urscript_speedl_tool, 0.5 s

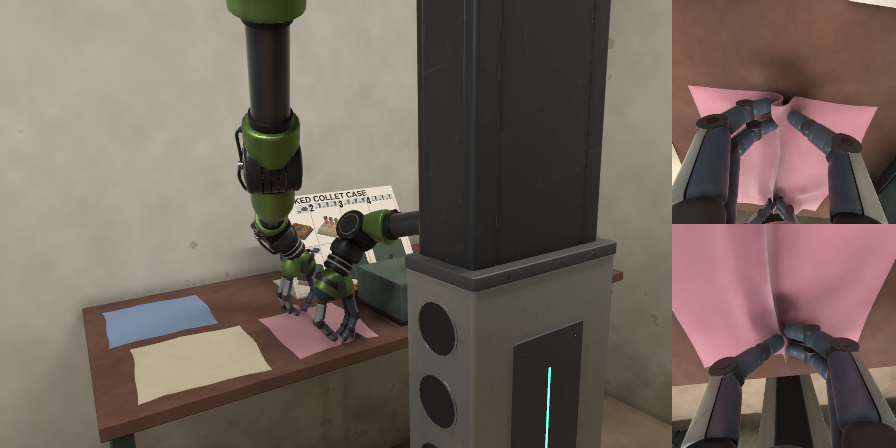R -17 459 1021, 3 100 1, 87 -3 49, 1, tips 0 -8 143, 12 9 145, -12 10 145. L -114 458 1192, -4 100 -1, 87 4 49, 12, tips 0 12 144, 12 -21 146, -12 -13 146. Base. Camera 474, -1 20 98, 100 4 0

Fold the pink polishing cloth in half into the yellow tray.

speedl(in_tool([0.000, 0.001, 0.000, 0.00, 0.00, 0.00]), a=5) # right
rq_move(243) # right
set_thumb([0.000, 0.012, -0.005]) # right
set_index([0.000, -0.009, -0.003]) # right
set_middle([0.000, -0.010, -0.003]) # right
speedl(in_tool([0.000, 0.000, 0.000, 0.00, 0.00, 0.00]), a=5) # left
rq_move(255) # left
set_thumb([0.000, -0.043, -0.022]) # left
set_index([0.000, 0.036, -0.014]) # left
set_middle([0.000, 0.034, -0.016]) # left
set_base([0.000, 0.000, 0.000])
